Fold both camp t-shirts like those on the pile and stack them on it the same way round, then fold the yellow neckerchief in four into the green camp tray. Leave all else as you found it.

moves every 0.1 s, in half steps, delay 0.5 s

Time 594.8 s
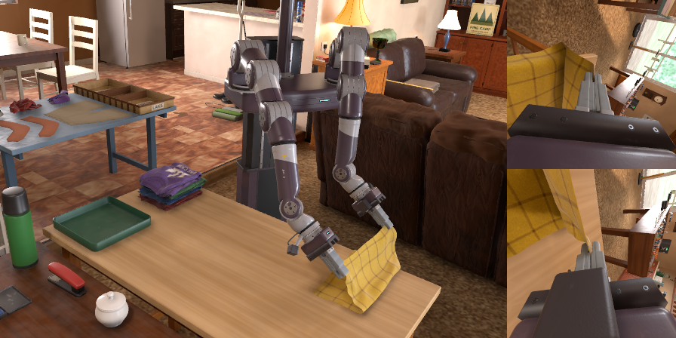C524 R571701525563563454551422463005e522611594 L619702594563563454551422463002e584599640

R485516516502500505500 L483520517503500503500
R486518514502500505500 L485520516502500505500
R486520514503500503500 L486520514502502505500
R486518514503500503500 L486520514502500505500
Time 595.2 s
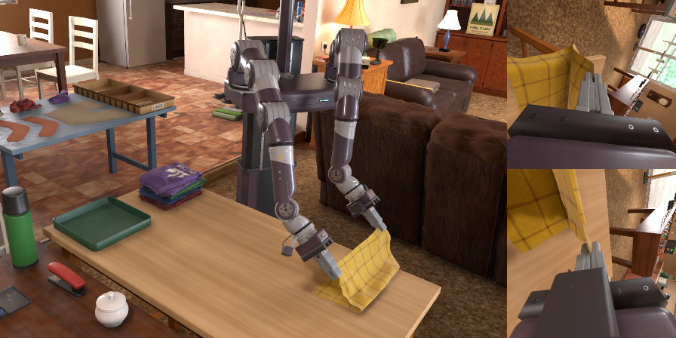C524 R566706529561565456553424461005e520612594 L615706597561566456553425461002e581602642

R486520514502500505500 L486522514503500503500
R486520514 L485522511503500503500
R489520513501500503500 L487522512502500505500
R489522513503500503500 L489522513
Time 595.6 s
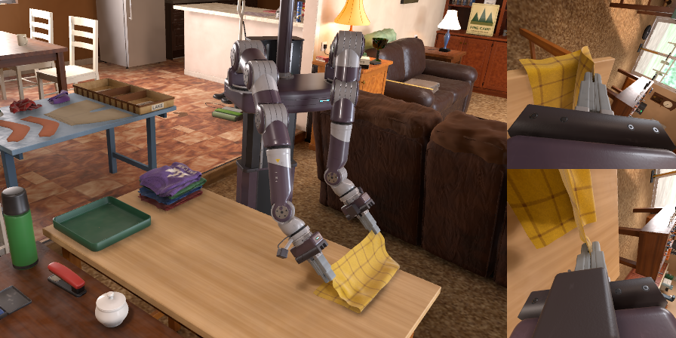C524 R563710531559568457555427460005e519613595 L612711600559568457555427460002e579604642

R489520511503500503500 L489522511501500503500
R493512508501500503500 L493514508
L499502504501500503500
R501496503 L501498503
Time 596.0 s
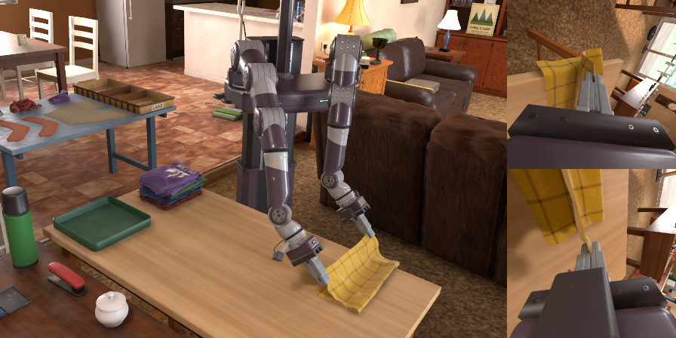C524 R560715534558570458557429459005e518616595 L608716602558570458557429458002e578607643

hold
hold
hold
hold
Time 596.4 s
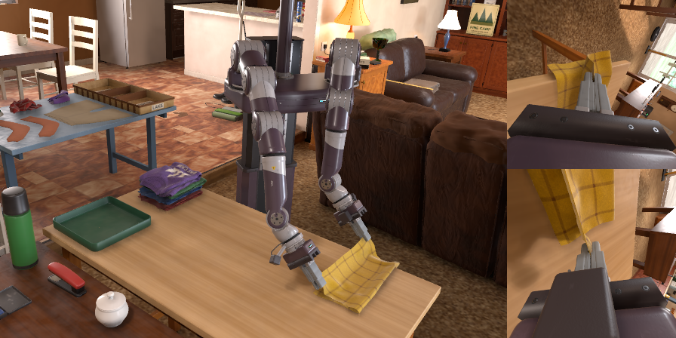C524 R558719535556572459558431458005e517620597 L606720603557572459558430458002e576611644

hold
R501502503 L499504502
R501514503e500520500 L499516502e501520503
R501528503e501530498 L501528503e501532503
R499534504e501534498 L501532503e500534500
R499522502e500526500 L502522501e501526498
L501508503
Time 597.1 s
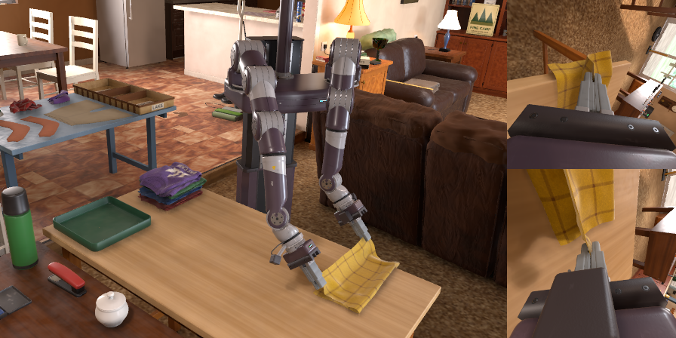C524 R559718535556572459558431458005e517620597 L607720603556572459558431458002e577611644

hold
hold
L499500502
R501498503
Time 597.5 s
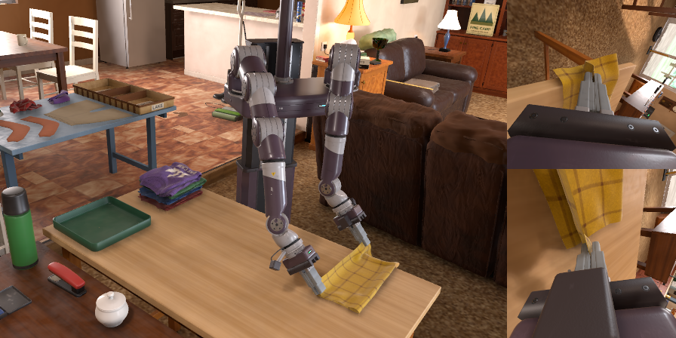C524 R559724535556572459558431458005e517626597 L606725603556572459558431458002e577616644

hold
hold
hold
R498498506 L499498504
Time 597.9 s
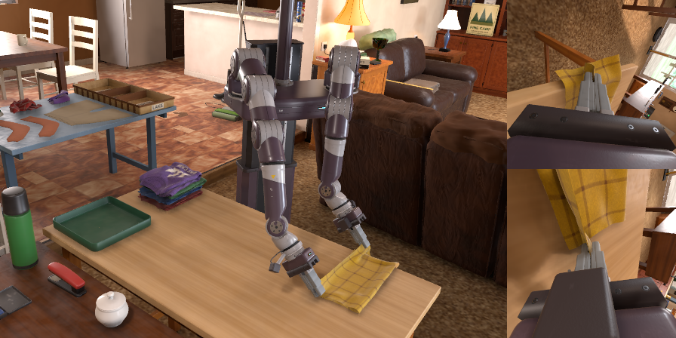C524 R559725535556572459558431458005e517627597 L607726603556572459558431458002e577618644

R495498507 L496500505
R493498508
R493498508 L497500503
R495496509 L496500505
R495498509 L496500505
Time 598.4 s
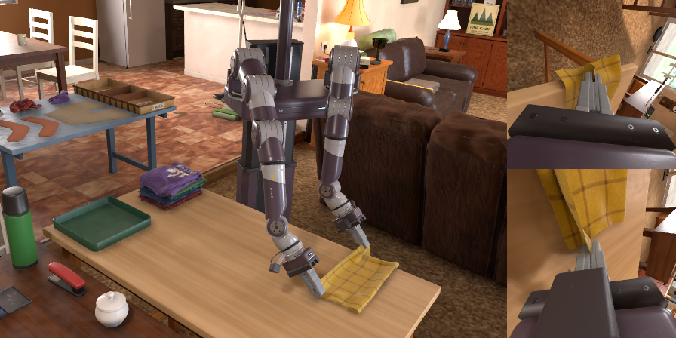C524 R559725535556572459558431458005e517627597 L606727603556572459558431458002e577618644

hold
hold
hold
R501494503500500500510 L500496504500502500511
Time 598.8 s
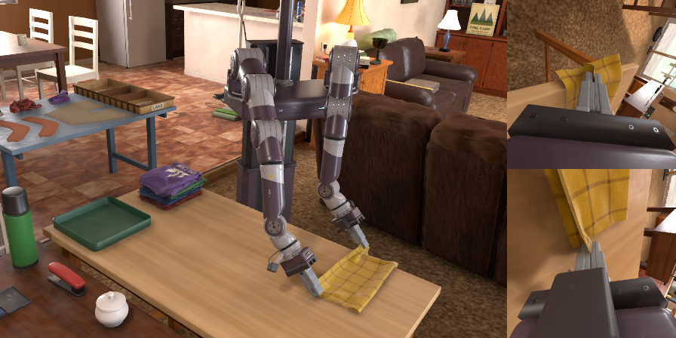C524 R557726536556572459558431458005e516626596 L605727604556572459558431458002e576618644

R501490503500502500513 L502494505500502500514
R500490504 L501494503
R500494504500500500503 L501496503500500500516
R499494502 L500496504
R499496504500500500503 L500496504500500500510
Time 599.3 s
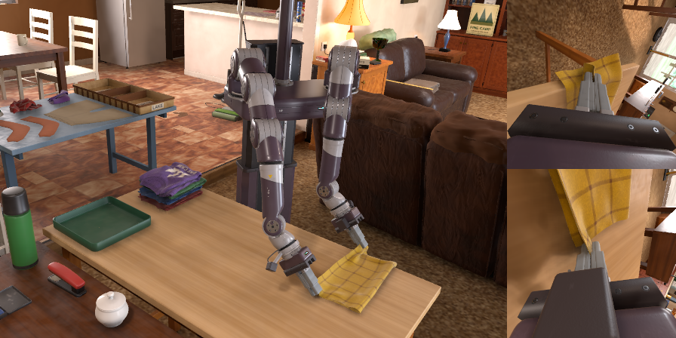C524 R556726537556572459558431458005e516626596 L605727604556572459558431458002e576618644

R501494503 L499496502
R500494504 L499494502
R495492507 L496492505
R493488508498500499503 L493490508498498499503
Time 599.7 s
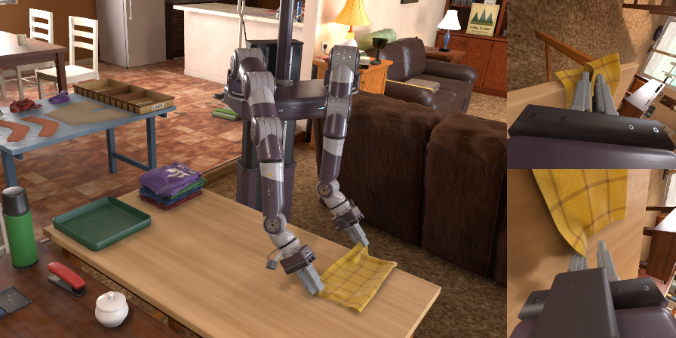C524 R556724537556572459558431457021e516624596 L605726604556572459558431457018e576617644

R491486507 L490488509
R490486509 L492488510500500500500
R492488510 L493488508
R492486510 L491488507
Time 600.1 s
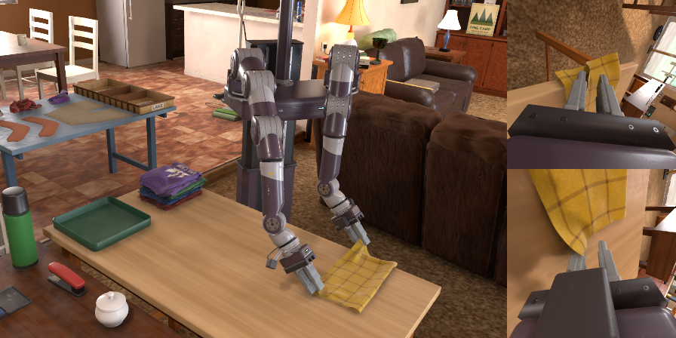C524 R556724537556572459558431457024e516623596 L605725605556572459558431457020e576616644

R489480511 L487482510
R486476514 L486476514500500500504
R486474514 L486474514
R486474514 L485476516
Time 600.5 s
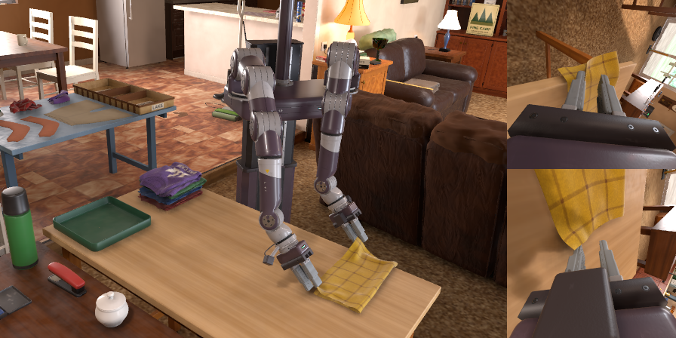C524 R554721539556572458558430458027e515620595 L603723606556572459558430457023e574614645

R484474513 L484476513
R484472513 L484474513
R486470514 L486470514
R489466513 L486466514
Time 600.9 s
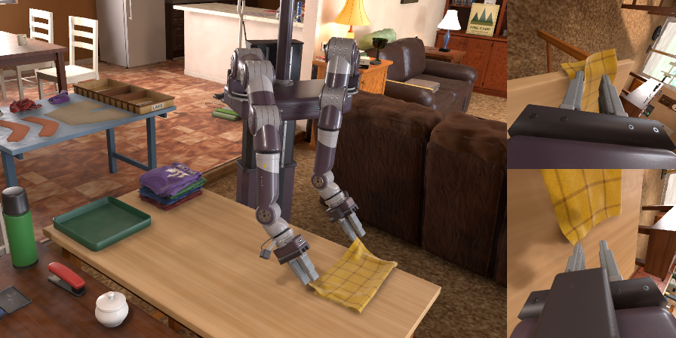C524 R551717541556572458558430458027e514614593 L600719608556572459558430457027e571610645

R489462513 L487464512
R489462511 L489466511
R495478509 L495478507
R499492504
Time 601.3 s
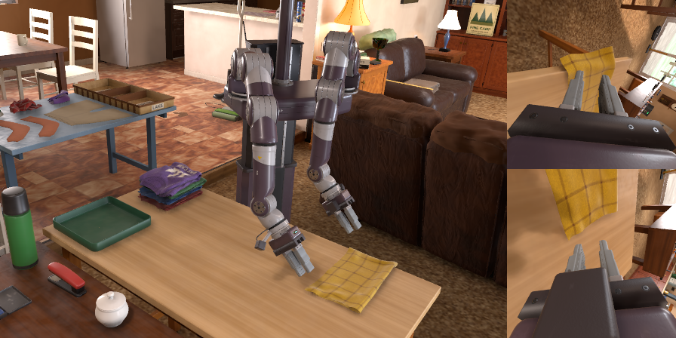C524 R547711544556572459558430458027e511605592 L596713611556572459558430457027e567603646

hold
R502498501
hold
B500502498
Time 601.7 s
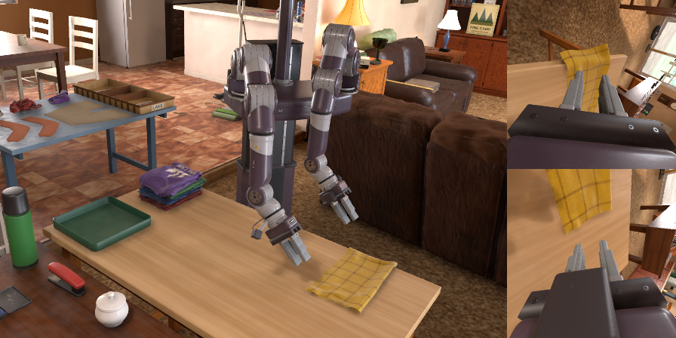C524 R545704545556572458558430458027e510599591 L593706613556572458558430457027e565597647

B499508493
B498515486
B497522480
B497529473
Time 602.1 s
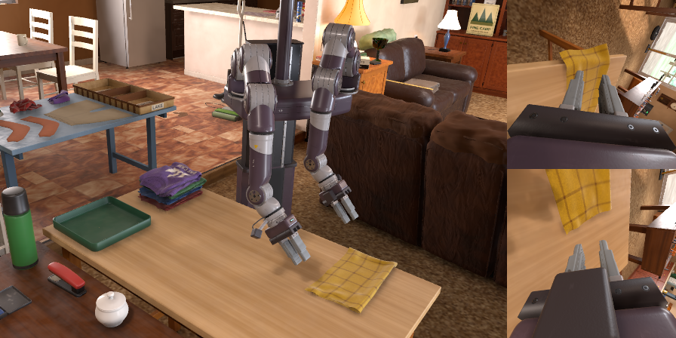C524 R545704545556572459558430458027e510598591 L593706613556572459558430457027e565596647

B497536467
B496542462
B496547457
B496553451
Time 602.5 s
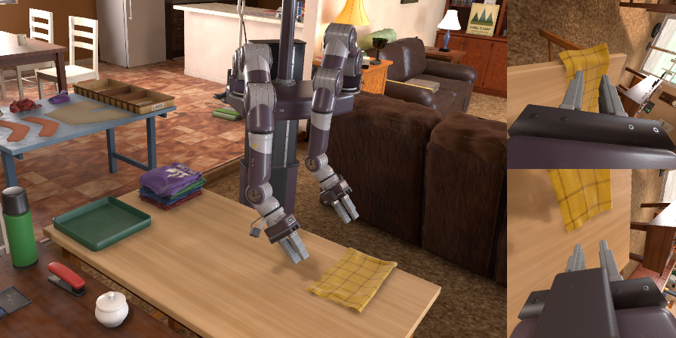C524 R544705547555572457556430456027e510598594 L595706613555572457556430456027e567596648

B495558447
B495561444
B495564441
B495567438
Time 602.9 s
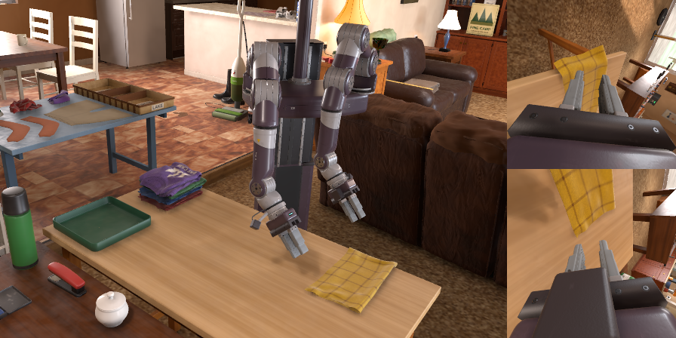C524 R544704555550572452552430450027e514598604 L601706615550572451551430450027e576596652

B496570436
B496571435
B495571434
B495571435
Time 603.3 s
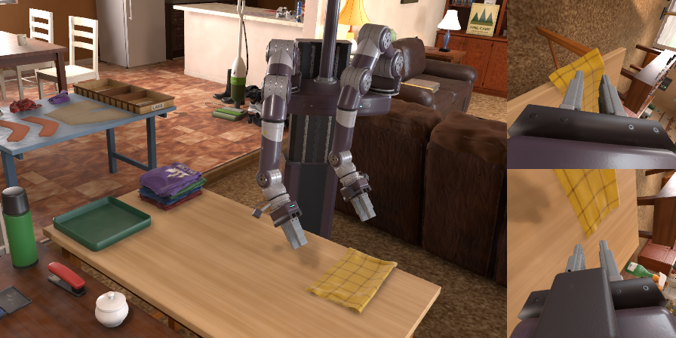C524 R544704569540572443541430441027e526598623 L612706617540572443541430441027e596596658

B495570436
B495568437
B495566439
B496563442
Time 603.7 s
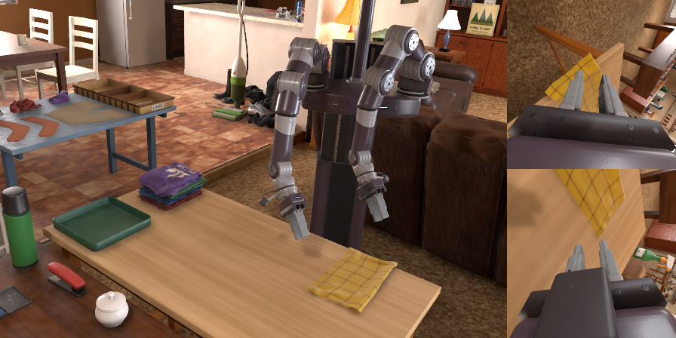C524 R547704580530572437530430435027e536598635 L622706616530572437530430435027e611596659

B496559446
B496555450
B496550455
B496544460
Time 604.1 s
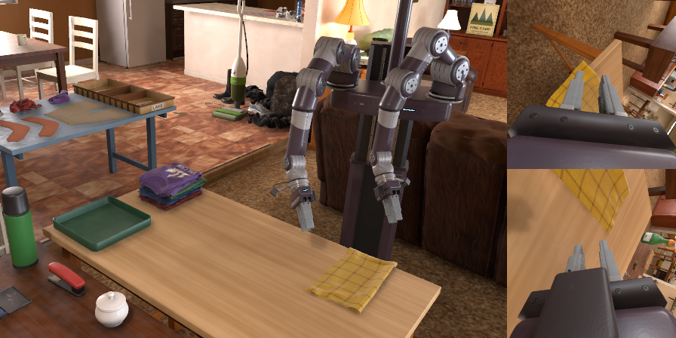C524 R552704593517572432517430430027e552598649 L633706614517572432517430430027e630596658

B496537465
B497531470
B497525477
B498518484
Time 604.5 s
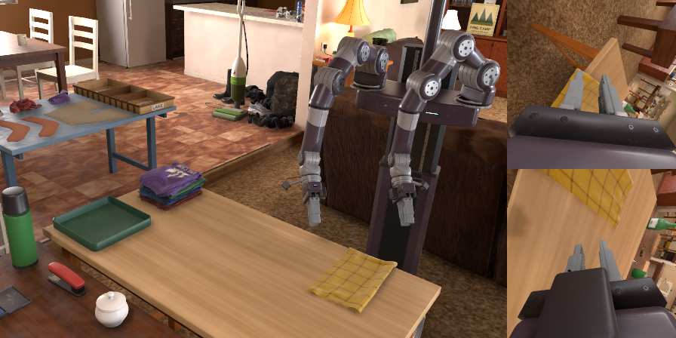C524 R559704602506572431506430428027e569598658 L642706609505572431506430429027e647596654

B499511490
hold
hold
R502498503498500501504 L498498501498502501503
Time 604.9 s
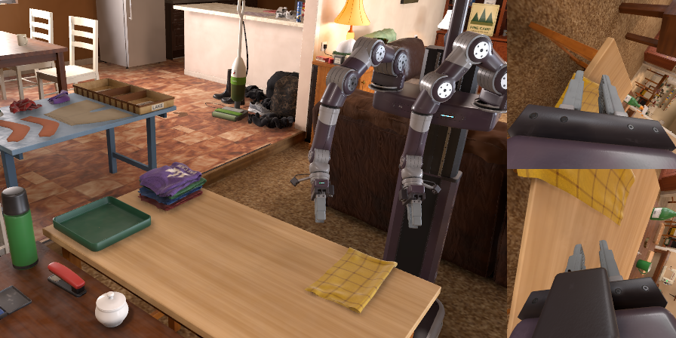C524 R564704607498572430499430428027e580598662 L647706606498572430498430428027e657596650

R517494503492504503500 L496494498492506503500
R531490502485508503500 L494492492486512508503
R537490503482510506500 L495492489483516510500
R538490505480510507505 L495492489481516508500
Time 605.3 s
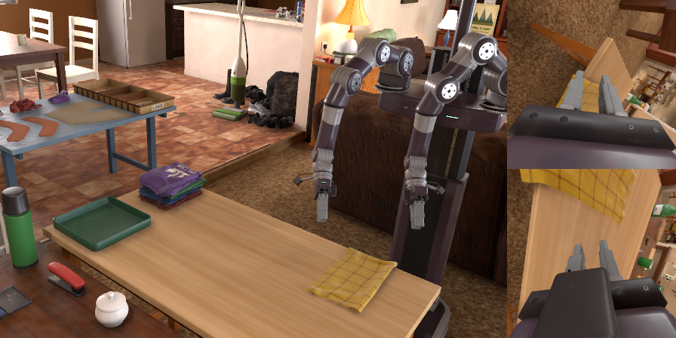C524 R565704608497572430497430428027e583598663 L648706605496572430496430428027e660596648

R536490506480510507500 L491490491481516508500
R532492504482510505500 L493490493483516507500
R521494502490506503500 L494494495489510505500e493512497
R508496501496502501500 L500498497497504502503e479504495
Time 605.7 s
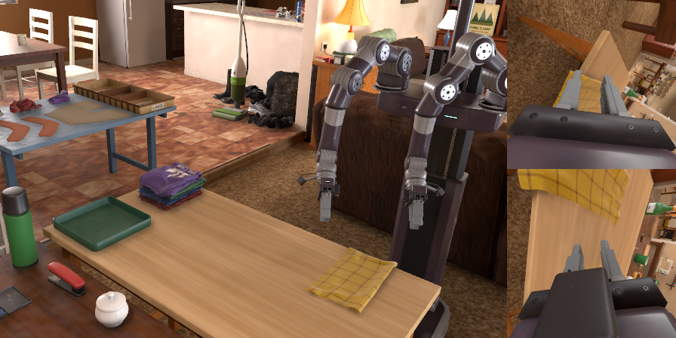C524 R570703609492565424495424435031e586599664 L646705604488565425494424435033e662599649

R506498501 L502498499498502501505e482502495
R517496503492504503503 L499496496492506503500e493510497
R528492505486508505500 L494492495487512506500
R522492504490506503500 L499494496489508505500
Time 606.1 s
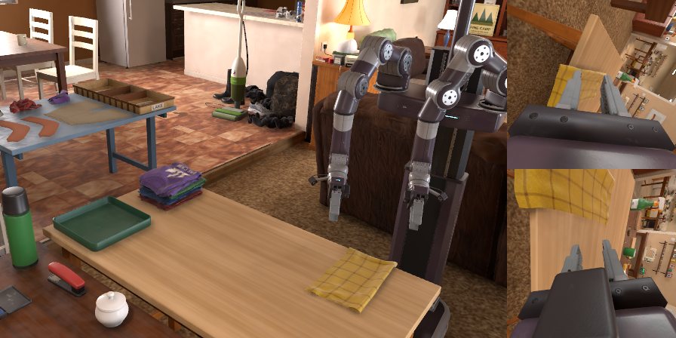C524 R576702610485556418494417445036e591602663 L644703602477555420491417445033e663603650

Le481506494
R506498501497502502500 L500498500498502501503
R514496502491504504500 L496494498492508503500
R528492505485508503505 L494490495486514508500
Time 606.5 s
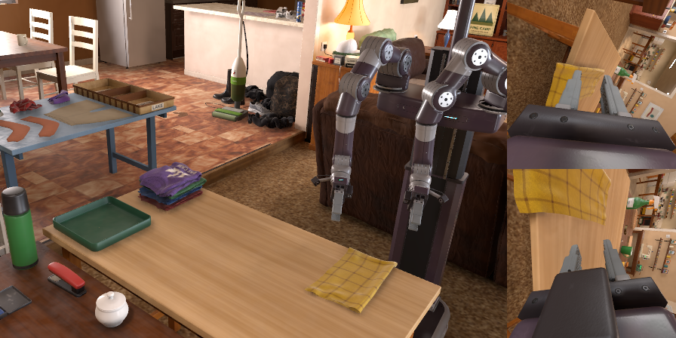C524 R579701611481551416494414450039e593604663 L643703601472551418491414450038e661605649

R537490508482510505500 L494490492484516509500
R539488507480510507505 L494490492481516508505
R538490505482510505500 L493490493481516508500
R500496500500500500503 L501498502500500500500
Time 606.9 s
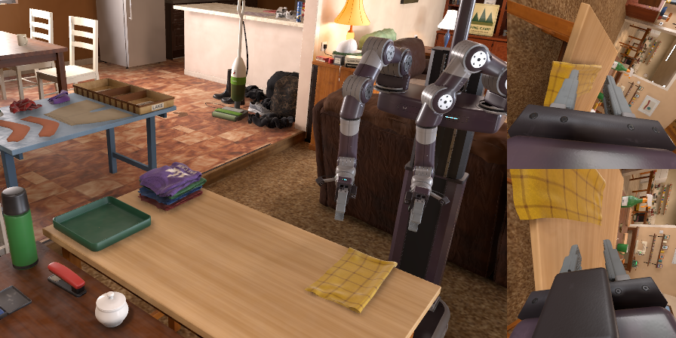C524 R580701611479548415494412453039e595605662 L643702601469548418491412453041e660606649

R502500503500500500500
hold
hold
L504500499500500500503
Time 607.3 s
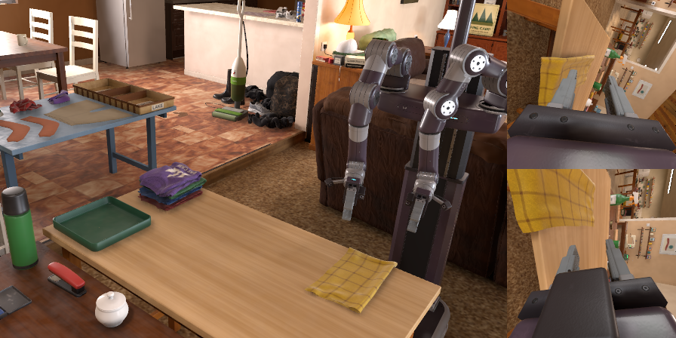C524 R587699612473538411494408462046e601610661 L642701599460538417491408463046e662610647

hold
R503494493496502501500 L497494490497502500500
R503490483492502503503 L487486478492506499500
R504490478489502505500 L482484468490508497500
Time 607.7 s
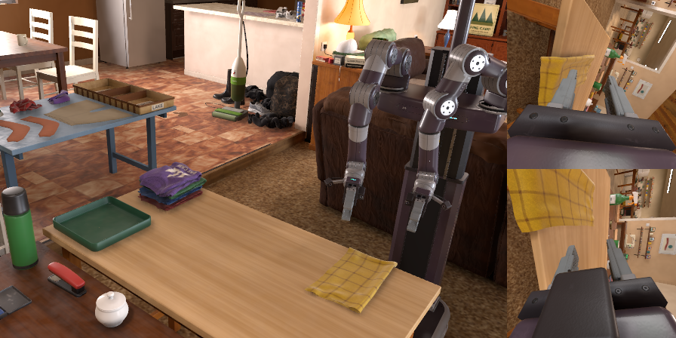C524 R587700612473538411494408462049e601610661 L641701599460538417491408463046e662610647

R507490478488502504500 L482486468490508497500
R508490480488504504500 L482486471489508498500
R507490483489504505500 L484488474489508498503
R508492487489502505500 L485490476490508500500
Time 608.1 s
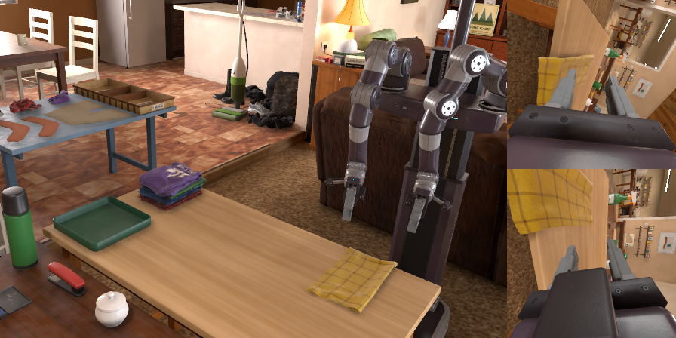C524 R587699610472535411494406465052e603611660 L640700596458536416489407466049e663610645

R508492487488504504500 L484492477490508500500
R510494486488506504500 L482494478490508503500
R511496487490506503503 L483496480490510507500
R509494489490506503500 L485496482490510510500
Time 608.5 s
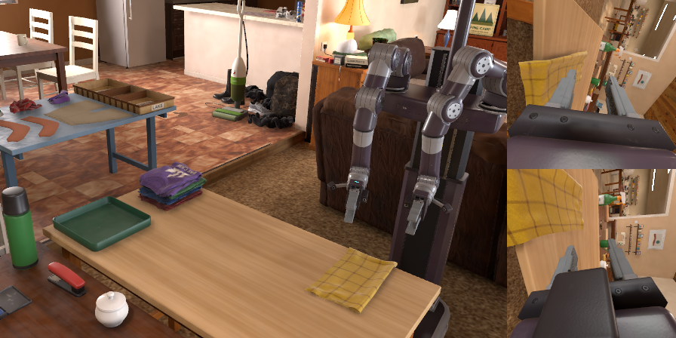C524 R588697606470527409496404473052e606613659 L636697590454531417486405473052e663610640

R510494490490506503500 L486494483490510510503
R510494490490506503500 L484494484490512510500
R509496489490506503500 L486496483490512510500
R512496489488506501500 L487498485491510511500
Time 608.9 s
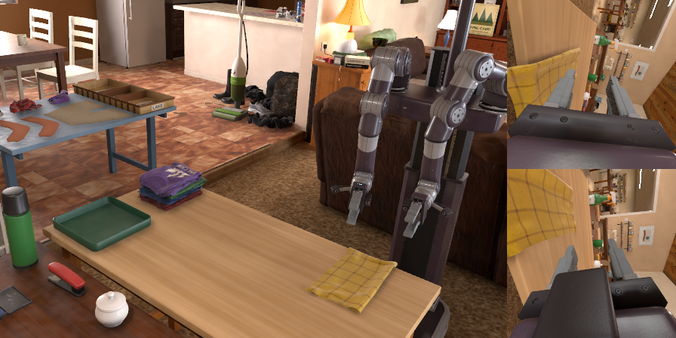C524 R589696602465517408498402482055e611618658 L631696584448523418486403482052e666614634

R511494492488508501500 L488498486491510511500
R511494492490508503500 L486500488490510510500
R511496492490506503500 L489500488490510510500
R509496496492504503500 L494500495493508507500
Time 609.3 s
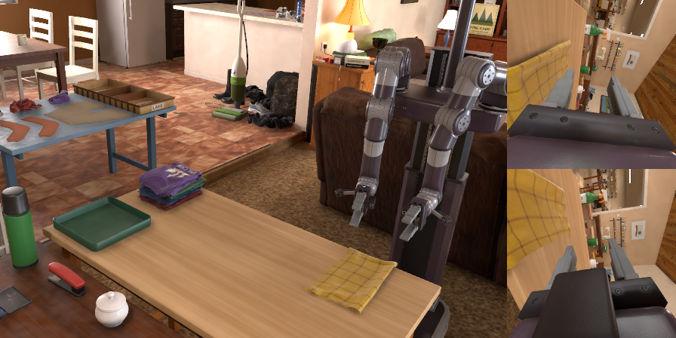C524 R591695599461509408499400490055e616622657 L628696580440512421492401491055e669620630

hold
L501498502
hold
hold
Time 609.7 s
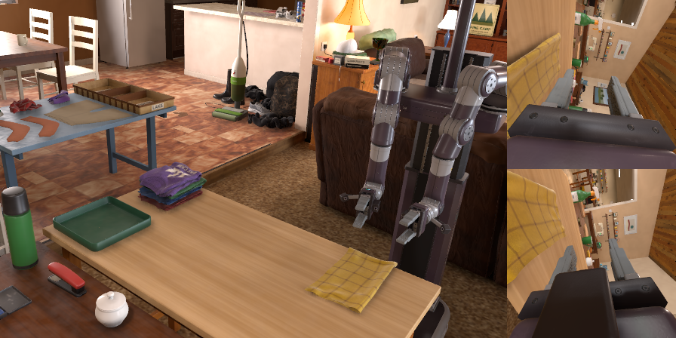C524 R594695597457502410499400498055e621625656 L625696577435503424498400498055e672626628

hold
hold
R500500503 L500498503
hold
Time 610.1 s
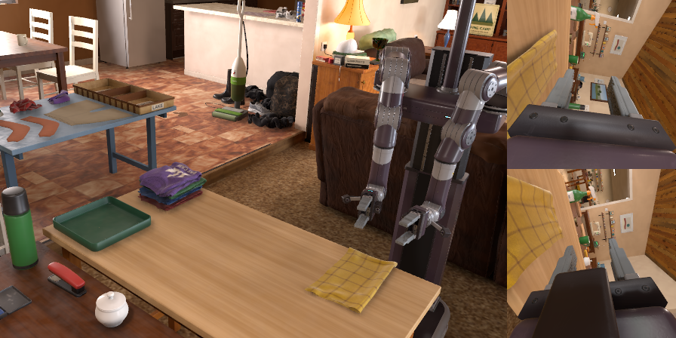C524 R594694597456500410500400500055e623627657 L624696576433500426501400500055e674629627

R500498503
hold
hold
hold
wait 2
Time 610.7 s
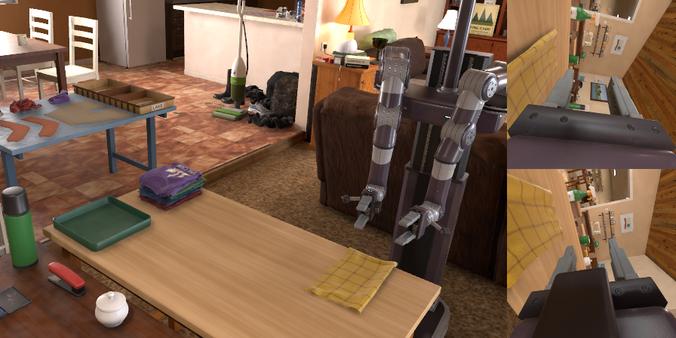C524 R594695597456500410500400500055e623627657 L624696577433500426500400500055e674629627

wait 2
B498500500
B488502498
B473505495
B459507492
B453507491
B456507492
B467506494
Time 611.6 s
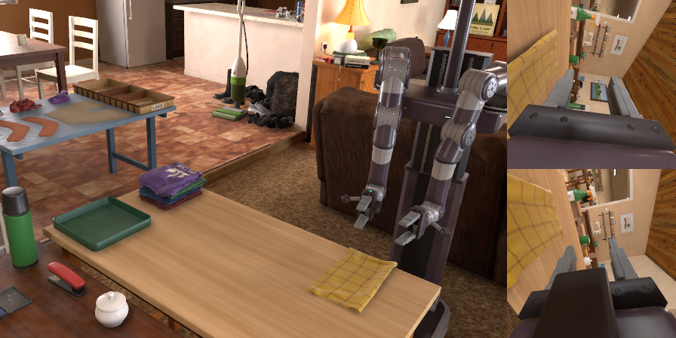C524 R594695597456500410500400500055e623627657 L624696577433500426500400500055e674629628

B483503496
hold
hold
L496502498
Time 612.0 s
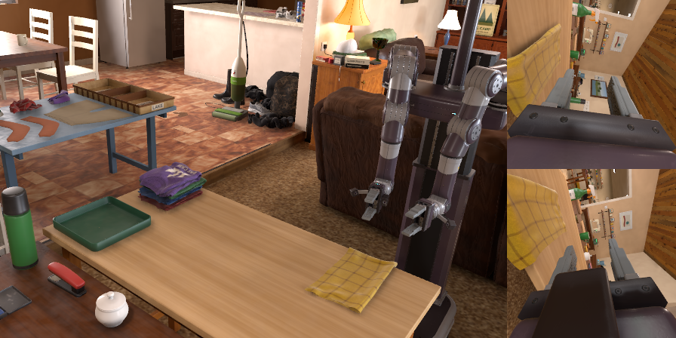C524 R605694613454500411501400500055e633627670 L635695592431499428501400500055e683628639

hold
hold
hold
hold
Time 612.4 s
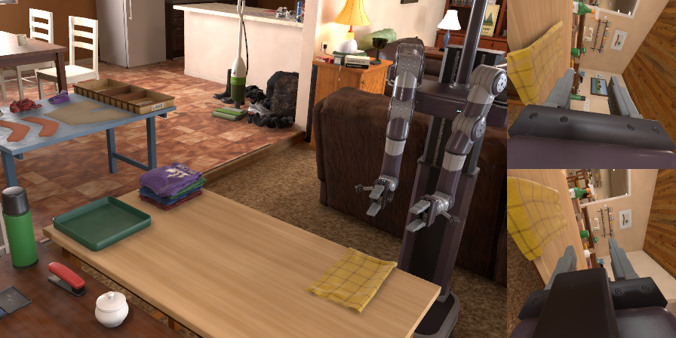C524 R608695618453500412500400500055e639627677 L638696597430500428501400500055e689629646

hold
hold
hold
R502502503 L502502503
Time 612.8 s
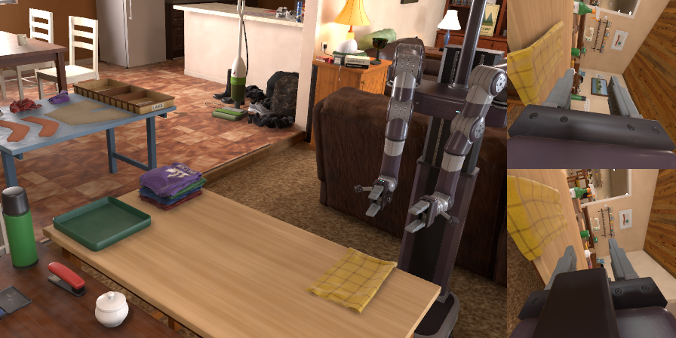C524 R608694618453500412500400500055e639627677 L638696597430500428501400500055e689629646

R502512503e500514500 L502512503e500514500
R501524502e499526498 L501524502e499526498
R500536500e500538500 L500536500e500538500
R500546500e501548504 L500546500e503548500
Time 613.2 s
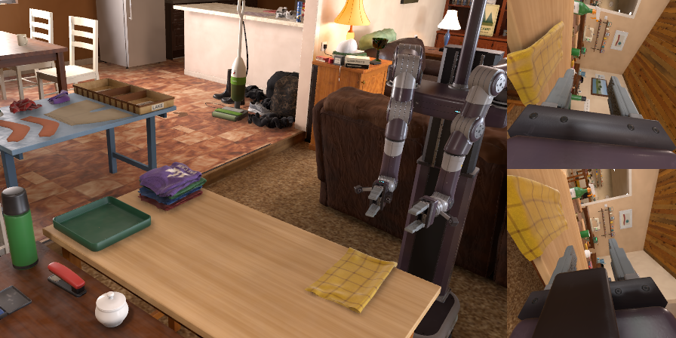C524 R608695618453500412500400500055e639627677 L637696596430500428500400500055e689629646

R501548502e501552504 L501550502e503552500
R501544502e500548500 L502546503e501548502
R501544502e499546498 L502544503e500546500
R501542502e499544498 L501540502e499544498
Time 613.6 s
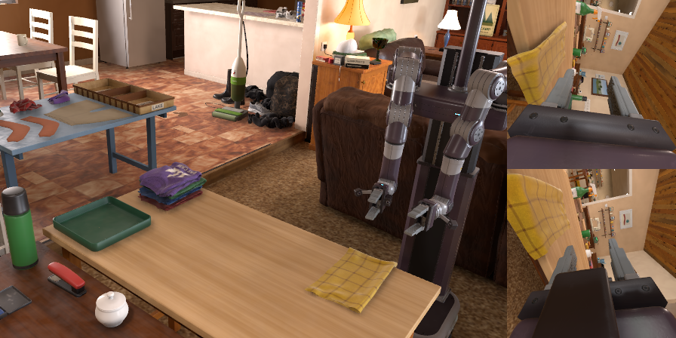C524 R608699618453500412500400500055e639631677 L637700597430500428501400500055e689632646

R501540502e500542500 L501540502e500542500
R501538502e500540500 L501538502e500540500
R501538502e500540500 L501538502e500540500
R501536502e500538500 L501536502e499540498
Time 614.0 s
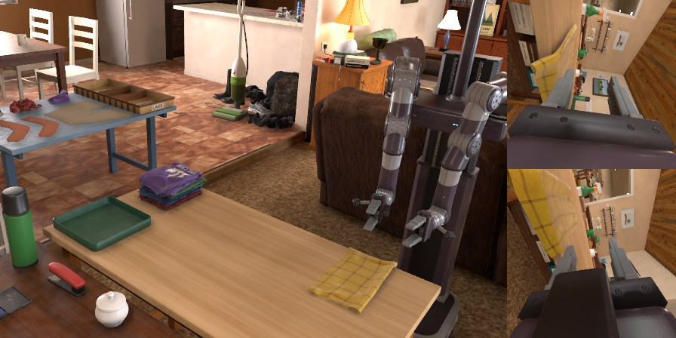C524 R608711618453500412500400500055e639644678 L637713597430500428501400500055e689645646

R501536502e499538498 L501536502e499538498
R501536502e500540500 L500538500e500540500
R501538502e500540500 L500538500e500540500
R501536502e500540500 L501536502e500538500
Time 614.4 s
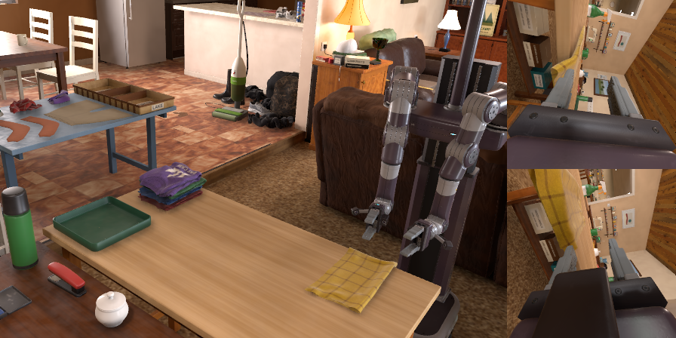C524 R608719618453500412500400500055e639651678 L637721597430500428501400500055e689652646

R501530502e499532498 L501530502e499532498
R500520500e498522494 L501520502e496522498
Re498512494 L501508502e496510498
hold
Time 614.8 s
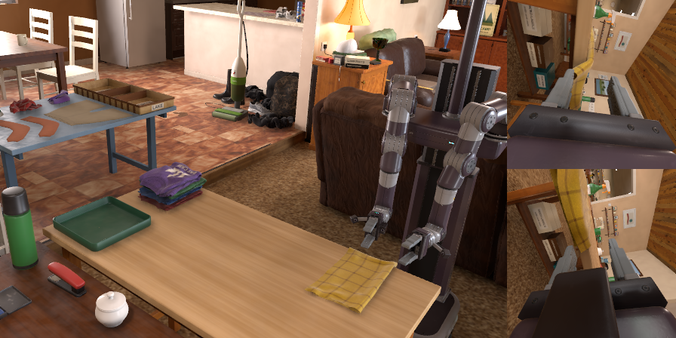C524 R608728618453500412500400500055e639659678 L637729597430500428501400500055e689661646

hold
hold
hold
R492500499500500500504 L488498501500500500504
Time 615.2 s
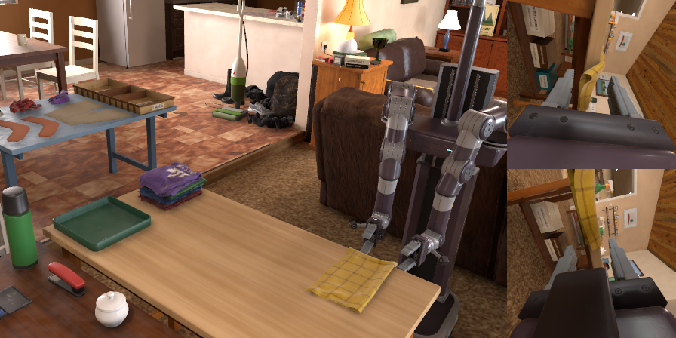C524 R608734618453500412500400500055e639666677 L637735597430500428500400500055e689668646

R481500495500500500506 L476496501500500500506
R477500493 L470496500
R480498493500500500503 L472496499
R484498492 L478498497
R486498488 L482498496
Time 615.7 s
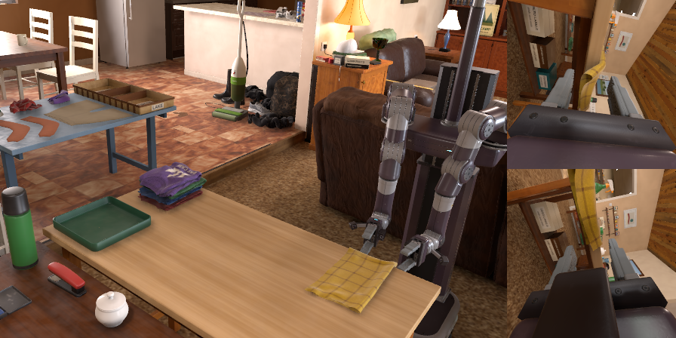C524 R607734618453500412500400500059e638667677 L636735597430500428501400500055e688668646

R488498487 L485498494
R490500487 L487498490499500498503
R490500487 L489498488
R489498486 L489498488
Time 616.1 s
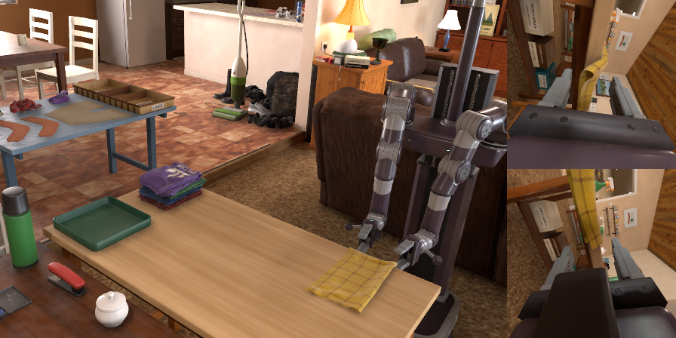C524 R603734616453500412500400500064e635667677 L631735596430500428500400500061e686668647

R492498486 L489498488
R493498488 L489498488
R493498488 L490498490
R492498486 L490496490
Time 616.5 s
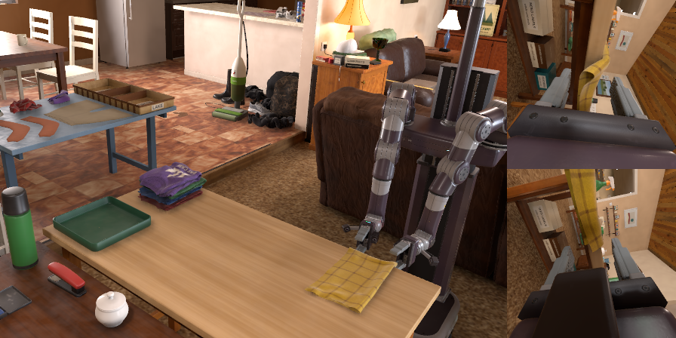C524 R600734613453500412500400500064e634668677 L627735594430500428500400500064e685669647

R492498486 L490498487
R493500488 L490500487
R493498488 L492498489
R493498488 L493498490
